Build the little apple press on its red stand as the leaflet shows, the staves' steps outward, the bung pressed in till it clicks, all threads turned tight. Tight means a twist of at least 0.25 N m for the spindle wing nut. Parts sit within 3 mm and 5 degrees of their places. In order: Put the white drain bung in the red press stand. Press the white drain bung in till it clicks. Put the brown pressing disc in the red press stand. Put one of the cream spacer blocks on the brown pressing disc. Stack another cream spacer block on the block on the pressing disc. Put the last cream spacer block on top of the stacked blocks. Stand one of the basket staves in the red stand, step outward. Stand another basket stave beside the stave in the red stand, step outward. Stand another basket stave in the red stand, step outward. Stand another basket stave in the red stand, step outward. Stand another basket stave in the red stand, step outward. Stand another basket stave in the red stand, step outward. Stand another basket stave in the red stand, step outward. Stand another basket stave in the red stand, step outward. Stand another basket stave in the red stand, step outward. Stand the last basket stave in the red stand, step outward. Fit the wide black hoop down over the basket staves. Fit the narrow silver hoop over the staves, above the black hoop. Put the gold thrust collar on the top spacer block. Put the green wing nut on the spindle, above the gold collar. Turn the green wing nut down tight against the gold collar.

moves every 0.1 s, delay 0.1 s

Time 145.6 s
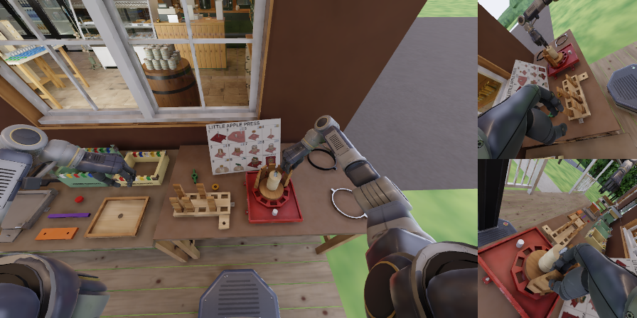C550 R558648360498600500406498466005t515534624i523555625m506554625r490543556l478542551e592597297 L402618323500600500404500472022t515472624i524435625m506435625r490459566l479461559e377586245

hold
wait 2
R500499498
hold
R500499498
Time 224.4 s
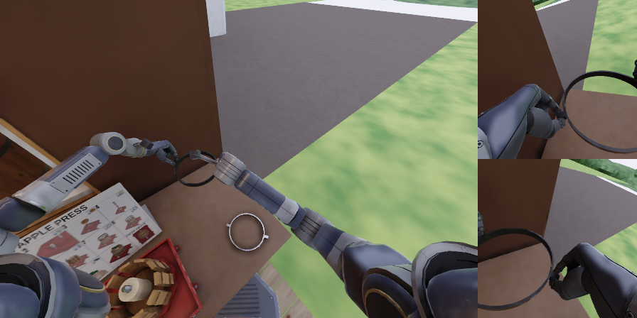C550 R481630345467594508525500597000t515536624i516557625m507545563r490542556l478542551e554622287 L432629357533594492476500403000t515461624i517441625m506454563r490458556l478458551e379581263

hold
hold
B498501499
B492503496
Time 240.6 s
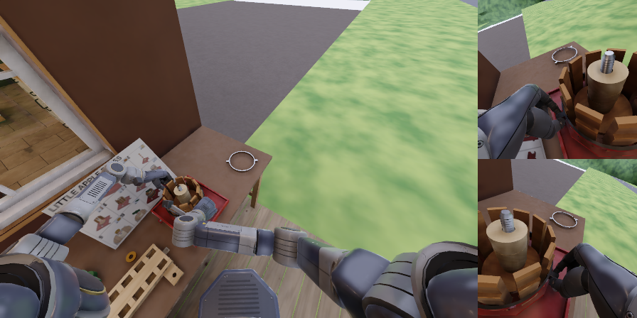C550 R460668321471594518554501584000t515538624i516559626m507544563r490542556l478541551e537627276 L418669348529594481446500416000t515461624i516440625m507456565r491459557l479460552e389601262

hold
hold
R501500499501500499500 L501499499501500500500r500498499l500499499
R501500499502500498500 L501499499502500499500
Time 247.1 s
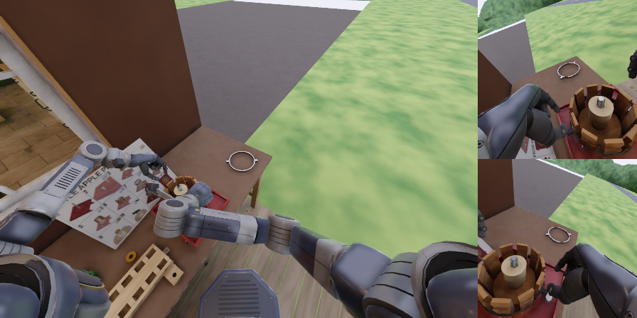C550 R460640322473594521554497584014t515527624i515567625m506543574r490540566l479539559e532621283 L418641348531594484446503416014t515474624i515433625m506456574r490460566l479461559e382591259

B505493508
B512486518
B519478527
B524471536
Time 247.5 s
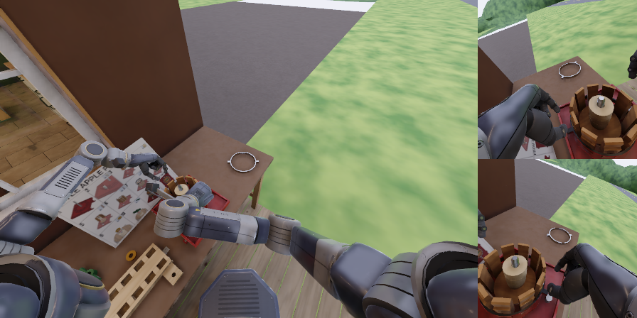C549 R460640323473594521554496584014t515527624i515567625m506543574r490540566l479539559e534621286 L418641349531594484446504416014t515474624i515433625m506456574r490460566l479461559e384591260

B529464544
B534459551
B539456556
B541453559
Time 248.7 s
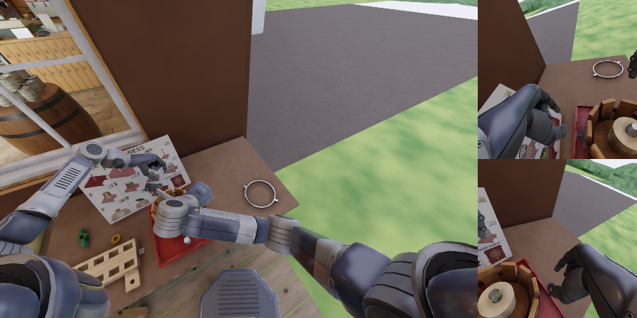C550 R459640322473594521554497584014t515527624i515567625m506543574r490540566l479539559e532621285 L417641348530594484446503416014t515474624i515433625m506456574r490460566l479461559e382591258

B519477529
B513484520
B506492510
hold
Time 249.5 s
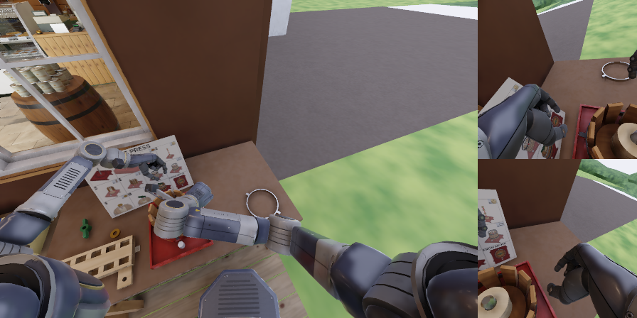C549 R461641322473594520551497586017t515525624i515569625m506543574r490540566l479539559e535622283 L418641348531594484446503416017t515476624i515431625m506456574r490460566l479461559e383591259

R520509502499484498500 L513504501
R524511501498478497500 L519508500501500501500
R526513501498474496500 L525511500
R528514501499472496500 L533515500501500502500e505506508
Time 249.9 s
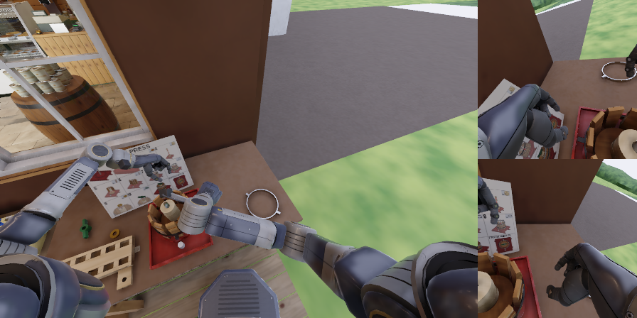C550 R469645323473596509525497597019t515523624i515570625m506543574r490540566l479539559e550629276 L423644348530594484446503416020t515477624i515429625m506456574r490460566l479461559e383594259

R530514502500471495500 L540519501e507507511
R530515503500470495500 L543521502501500502500e509509513
R530515503501470495500 L545521502501500502500e511509515
R530514503502470495500e510505467 L545521503501500502500e512509517
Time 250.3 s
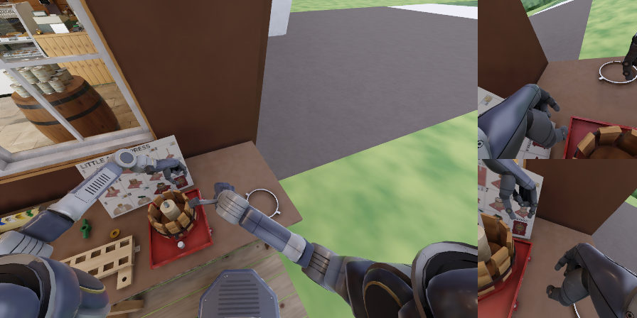C550 R482653324479598497480498598020t515523624i515570625m506543574r490540566l479539559e561634259 L441653350527595485446502416020t515477624i515429625m506456574r490460566l479461559e387597265

R530515502503470495500e505504475 L545522502501500502500e514509519
R530515502503470495500e502503481 L545521502e515509520
R531515502503470496500e502500489 L545521502501500502500e517508521
R531516502504470496500 L544521502e520508522
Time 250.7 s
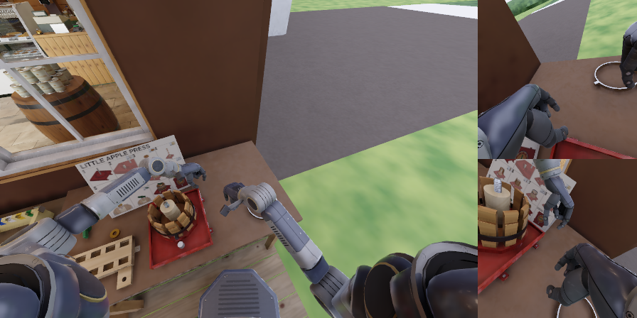C550 R495659325489599493438498579020t515523624i515570625m506543574r490540566l479539559e563635249 L460663351525596486445501416020t515477624i515429625m506456574r490460566l479461559e393601274

R531516502505470496500 L545522502501500502500e522508523
R531516501505470496500 L545522503502500502500e525509523
R531516501505470497500 L545521502502500502500e528510522
R530515501505469498500 L544521502e531509521
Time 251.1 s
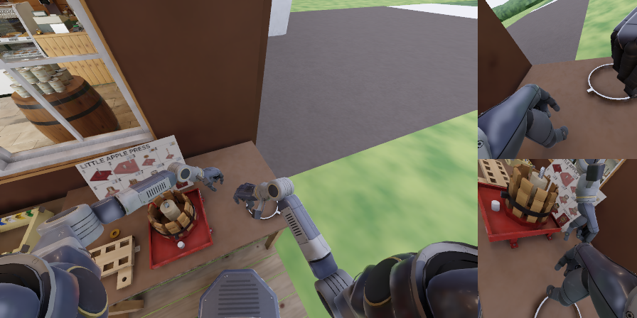C550 R509667326497600497410498543020t515523624i515570625m506543574r490540566l479539559e568634252 L480673353522597487445501416020t515477624i515429625m506456574r490460566l479461559e404604284

R530515501505469498500 L544521502501500502500e534509520
R531516500506470499500 L543521502502500502500e536509518
R531516500506470500500 L541520502e536508516
R531516500505470500500 L534516501501500501500
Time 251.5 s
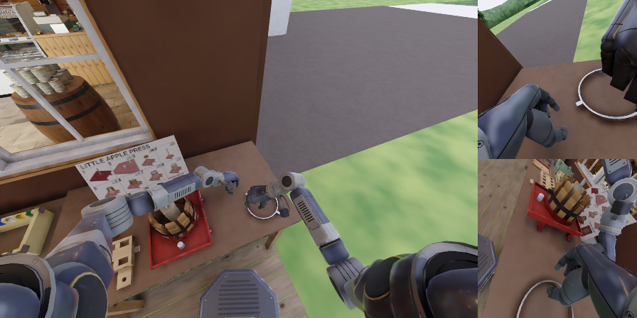C550 R522674327498600504400498497020t515523624i515570625m506543574r490540566l479539559e577630259 L499683354519597488445500417020t515477624i515429625m506456574r490460566l479461559e420608292

R530516501505470500500 L527512501501500501500
R530515501506470501500 L518508501501500501500
R530515501505470502500 L511505500
R530515501505471503500 L505502499
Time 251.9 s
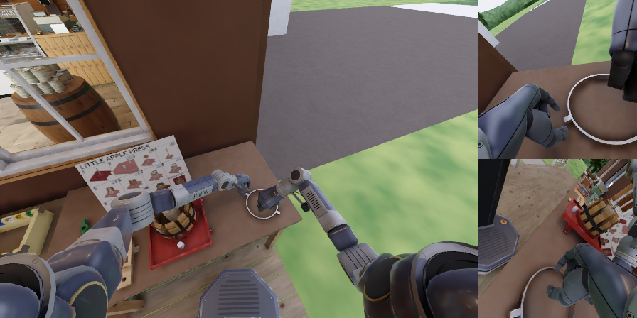C550 R536681328494599510412499453020t515523624i515570625m506543574r490540566l479539559e584625267 L510688355517598488445500417020t515477624i515429625m506456574r490460566l479461559e428609295

R528515501504473503500
R524512500503477502500
R519509500503481502500
R513506500502486502500
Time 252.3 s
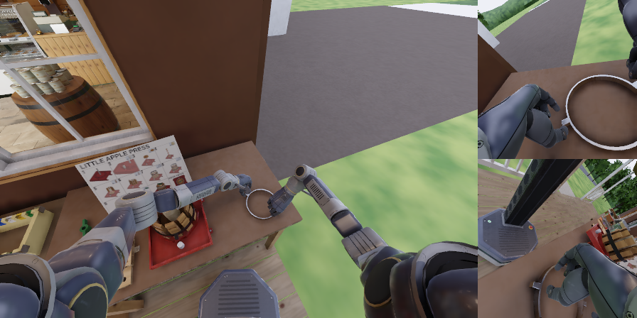C550 R547687328485598511436499423020t515523624i515570625m506543574r490540566l479539559e587620275 L511689355517598489445500417020t515477624i515429625m506456574r490460566l479461559e429610295

R508504500501492501500
R503502499501496500500
R501500499
hold
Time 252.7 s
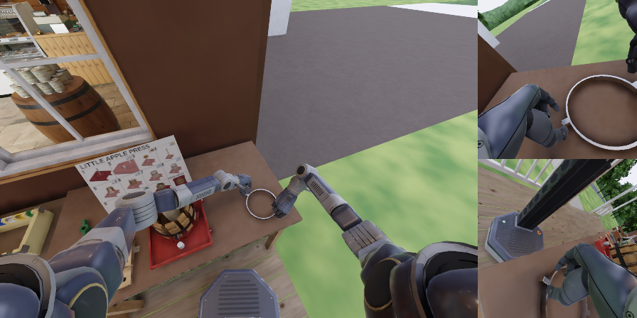C550 R550689329482598511445500416020t515523624i515570625m506543574r490540566l479539559e587619276 L511689355518598489445500417020t515477624i515429625m506456574r490460566l479461559e429610295

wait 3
R498499499 L499499499
L498499500
hold
hold
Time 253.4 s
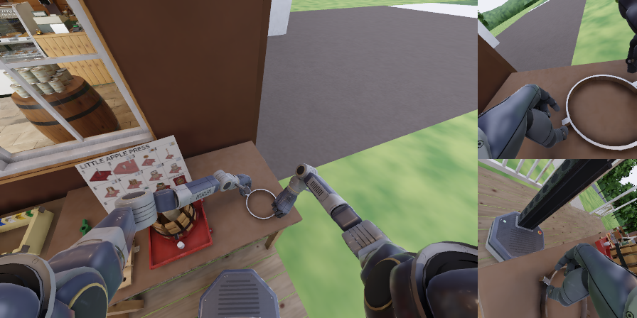C550 R550689329482598511445500416020t515523624i515570625m506543574r490540566l479539559e587619277 L510689355517598489445500417020t515477624i515429625m506456574r490460566l479461559e429610295

hold
R499504499t500506500i500495500 L499504498t500496500i500504500
R498510498 L498509498
R498513498t500505500i500495500 L499513498i500505500
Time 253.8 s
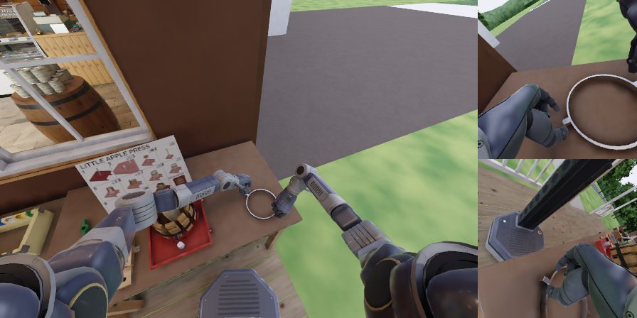C550 R550690329482598511445500416016t515525624i515568625m506543574r490540566l479539559e586619277 L510690355517598489445500417017t515476624i515431625m506456574r490460566l479461559e429610295

R499514499t500505500i500495500 L499514498t500497500i500505500
R500512499t500504500i500495500 L499512498i500505500
R500508499t500499500i500495500 L500508499t500497500i500505500
Ri500495500 Lt500497500i500505500
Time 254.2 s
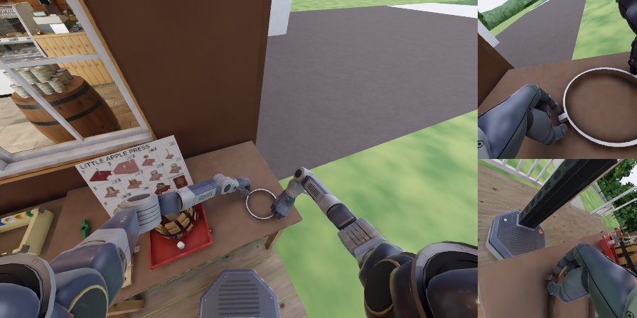C550 R550696329482598511445500416008t515530625i516562626m506543574r490540566l479539559e584620278 L510696355518598488445500417011t515472624i515437625m506456574r490460566l479461559e432612294

R499500498i501495500 Lt500497500i501505500
Ri501494500 L499499498t500497500i501505500
R499500499i501494500 Lt500497501i500500499
Ri500494500 Lt500497501i500499500
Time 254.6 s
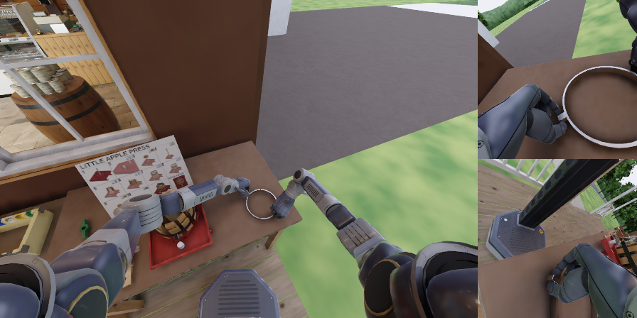C550 R550697329482598511445500416007t515528624i516556626m506543574r490540566l479539559e584620278 L510697355518598489445500417005t515469624i516442626m506456574r490460566l479461559e432612294

Rt500507499i500495498 Lt500496500
Rt502519495i503484493m500500498r500500498l500500498 Lt500494499
Rt503531488i505475485m500500497r500500497 L500499499t500494500
Rt504536485i506472482m500500497r500500497l501500497 Lt501488496i502512496m500500499r500500499l500500499
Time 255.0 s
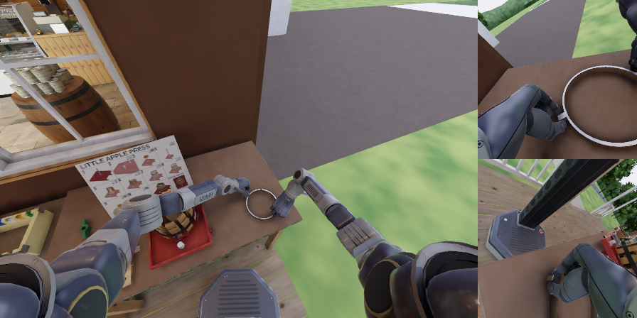C550 R549697329482598511445500416003t515529625i517550625m506544573r490540565l479539558e584620278 L510697355518598489445500417002t515465625i516440626m506456574r490460566l479461559e432612294

Rt504537484i506471482m500500497r500500497 Lt502477490i504525489m500500497r500500497l501500497
Ri506468481m500500497r500500497l501501498 Lt503469483i506533482
Rt504534485i507467481m500500497r500500497l500500498 Lt503469484m500500497r500500497l501499497
Li505532483m500500497r500500497l501499497
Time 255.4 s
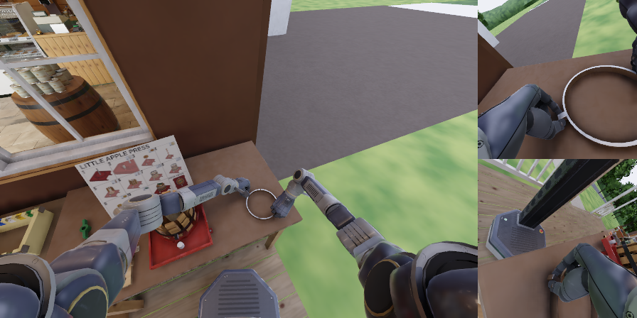C550 R549697329482598511445500416001t515532624i517553625m506544569r490540561l479540555e584620278 L510697355517598489445500417000t516462624i517442625m506456572r490460563l479461557e432612294

Ri507466480m500500497r500500497l500500498 Lt504469485m500500497r500500497
Lm500500497r500500497l500500498
Rm500500497r500501498l500501498
R500496499 L500496498m500500497r500499497l500500498
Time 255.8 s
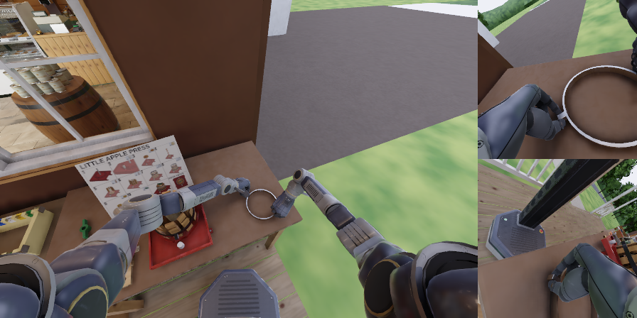C550 R549697329482598511445500416001t515532624i517553626m506544566r490540558l479540553e584620278 L510697355518598489445500417000t515463624i517442625m507456568r491460560l479460554e432612294

R500492499 L500492498e497495504
R499484499m500501498r499501499l500501499e507496500 L499484499m500500497l500499498
R499476499 L499476499m500500497r499499499
R500467499 L499467498
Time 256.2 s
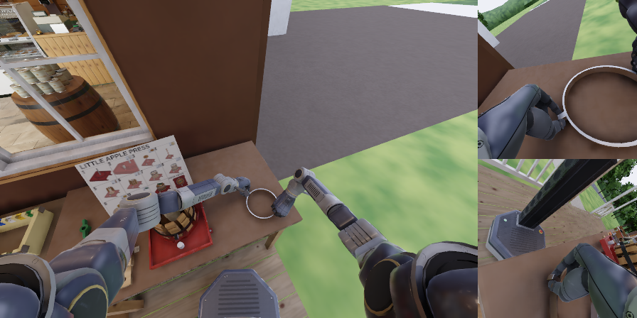C550 R549692329482598511445500416001t515532624i517552626m506544563r490541557l478541552e587619277 L510692355518598489445500417000t515463624i517442625m507456565r491459557l479460551e429610295

R500460498r500501499 L500460498
R499455499 L500454498m500499499r500499499l500499500
R499452499 L499452498e486483508
R499451499e511490505 L500451499500500500500e488481510
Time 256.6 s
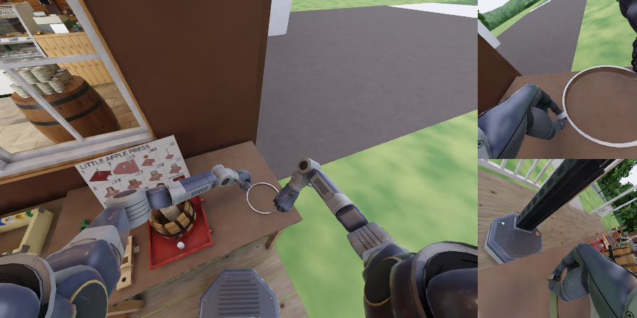C550 R549674329482598512445500416002t515532624i517552626m506545563r490542556l478541551e591617275 L510674355518598489445501416000t515463624i517442625m507455563r490458556l478459551e422604296

R500452500e518482509 L500452499e490481510
R500452499e524473512 L500452499e492481509
R500452499e526466514 L500451498e493480509
R500453499e525462514 L500452498e495479510
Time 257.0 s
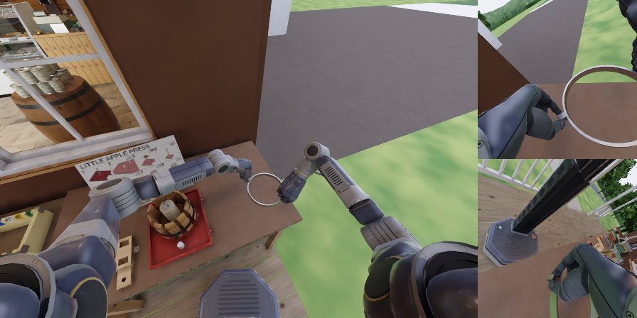C550 R550653329483598512445500416002t515532624i517552626m506545563r490542556l478541551e601606279 L510653355518598489445501416000t515463624i517442625m507455562r490457556l478458551e417596300

R499455498e522459514 L499455499e496479509
R499461498e518461512 L499461499e498482508
R499469499e511470509 L499468499e499485507
R500478499e505483506 L499478499
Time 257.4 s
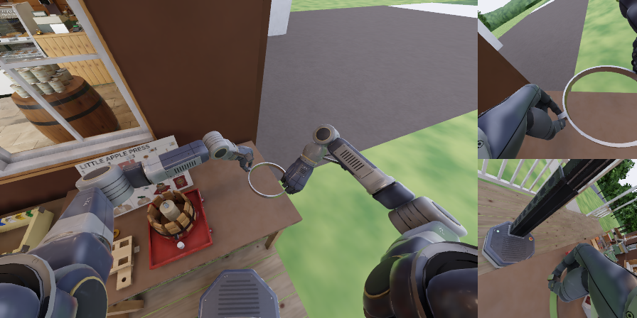C550 R549634328483598512445500416002t515532624i517552626m506545563r490542556l478541551e609590283 L510634355517598489445500416000t516463624i517442625m507455562r490457556l478458551e415588303

R500485499 L500485499
R499492499 L500492499
L499497499
hold
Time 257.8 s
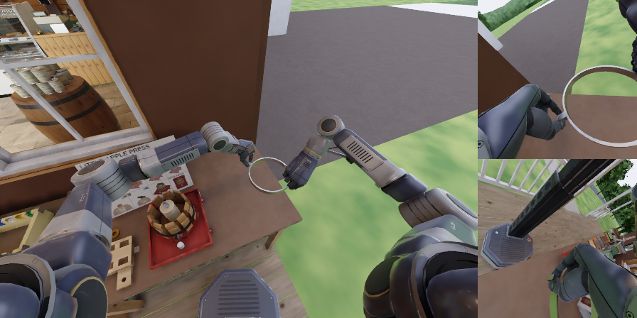C550 R549629328482598511445500416002t515532624i517552626m506545563r490542556l478541551e610588284 L510629355517598489445500417000t516463624i517442625m507455562r490457556l478458551e415586304

hold
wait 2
B500502501
B499509501
B497520501
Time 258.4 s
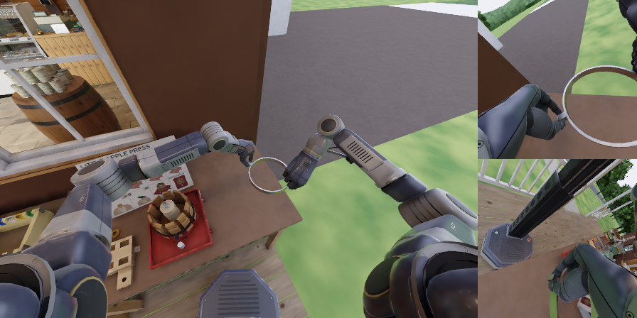C550 R549630328482598511445500416002t515532624i517552626m506545563r490542556l478541551e608589284 L509629355517598489445500417000t516463624i517442625m507455562r490457556l478458551e414586304

R496498498 B495532501
R494497497500500499500 B494543502
B492551502
B491557502
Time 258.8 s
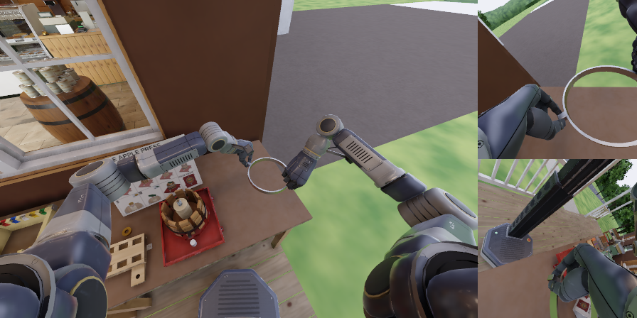C550 R548629328482598511445500416002t515532624i517552626m506545563r490542556l478541551e608589284 L509629354517598489445500416000t516463624i517442625m507455562r490457556l478458551e414586303

R500499499 B491560502
B491562502
B490562502
B490560502
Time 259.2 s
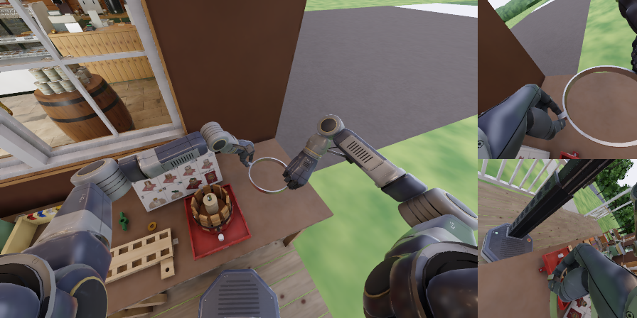C550 R550629329482598511445500416002t515532624i517552626m506545563r490542556l478541551e610589284 L510629355517598489445500417000t516463624i517442625m507455562r490457556l478458551e415586304

B491555503
B493549503
B494541502
B495531501
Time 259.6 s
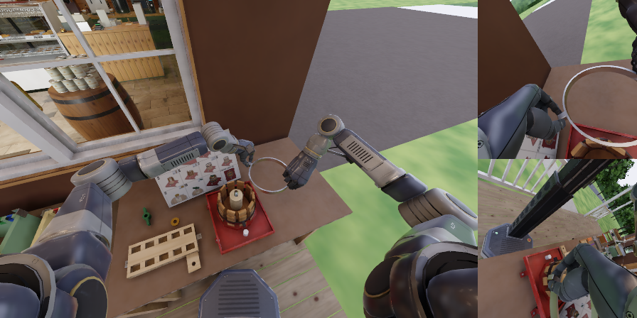C550 R550629329483598511445500416002t515532624i517552626m506545563r490542556l478541551e611589284 L510629355518598489445501417000t516463624i517442625m507455562r490457556l478458551e417586304

B497520500
B499509500
hold
hold
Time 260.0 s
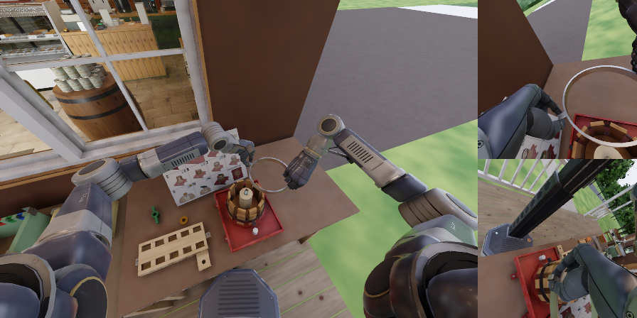C550 R550629329483598511445500417002t515532624i517552626m506545563r490542556l478541551e611589284 L511629355518598489445500417000t516463624i517442625m507455562r490457556l478458551e417586304

hold
hold
hold
hold
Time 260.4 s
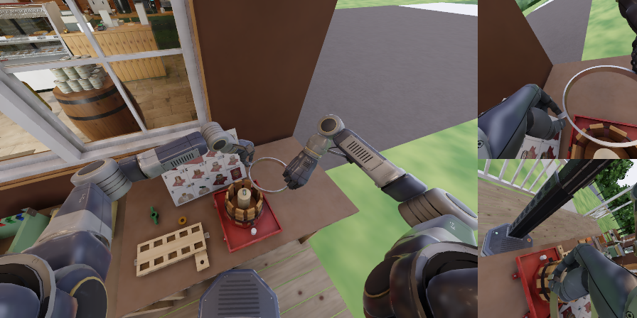C550 R549629329482598511445500416002t515532624i517552626m506545563r490542556l478541551e609589284 L510629355517598489445500417000t516463624i517442625m507455562r490457556l478458551e415586304

hold
hold
R497498496500502500500 L499498499500502500500
R492497493500504500500 L496498499500504500500t505469485i506531484
